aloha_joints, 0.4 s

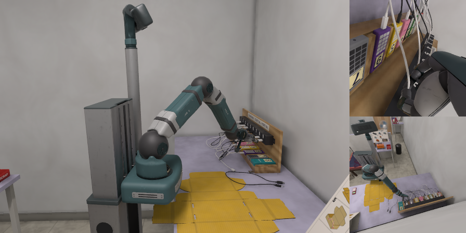R joints -51 48 94 -36 -78, 552 558 147, 92 20 -34, -21 98 0, 0, tips 18 38 106, 20 50 107, 6 44 70. Torso joints 590. Base. Camera 264 -845 580, -14 97 -20, 99 14 -3
[-0.888, 0.843, 1.639, -0.631, -1.357, 0.00, 0.018, 0.038, 0.106, 0.020, 0.050, 0.107, 0.006, 0.044, 0.070, 0.590, 0.000, 0.000, 0.000]

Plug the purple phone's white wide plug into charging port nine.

[-0.864, 0.875, 1.573, -0.596, -1.360, 0.00, 0.019, 0.051, 0.099, 0.021, 0.039, 0.100, 0.006, 0.044, 0.065, 0.590, 0.000, 0.000, 0.002]
